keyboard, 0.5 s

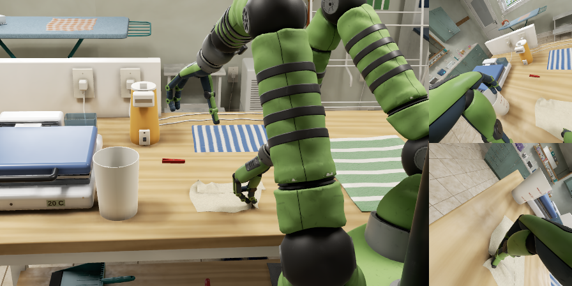R 125 899 1485, 5 95 31, -99 9 -13, 0, tips 16 27 147, 15 44 144, 6 35 76. L -31 607 1423, 0 100 0, 77 0 -64, 118, tips 15 27 141, 23 -110 144, 6 -110 144. Camera 923, 1 44 90, 100 -3 0

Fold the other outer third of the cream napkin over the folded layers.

R> a1 r1 w3 k10 e1 l2 thumb 0 -2 0 index -1 2 0
